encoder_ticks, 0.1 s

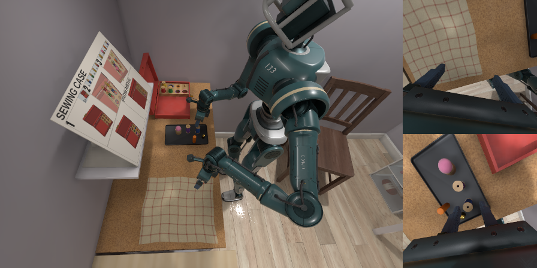R joints 7 1 -36 109 -2 -108 50, 360 -58 96, 16 -4 -99, -25 -97 0, 43. L joints 41 76 -67 124 63 -67 20, 354 302 155, 15 -8 -98, -50 -87 0, 110. Torso joints 508. Base. Camera 431 633 949, -8 -57 -81, -100 5 7
2128,2060,1635,3288,2020,817,2614,43,2516,2911,1289,3462,2764,1285,2277,110,508,0,0,2048

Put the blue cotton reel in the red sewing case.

2131,2065,1609,3269,2027,837,2644,43,2516,2911,1289,3462,2765,1285,2277,110,508,0,0,2048
